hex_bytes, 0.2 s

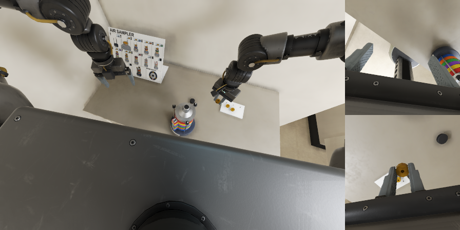R 249 541 320, 1 100 0, -71 0 71, 23. L -244 434 348, 0 100 0, 99 0 10, 110. Base. Camera 752, 0 92 40, 100 0 0

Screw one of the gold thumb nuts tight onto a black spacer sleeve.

9849216C98067FC684FFF800800800800800800000800800800
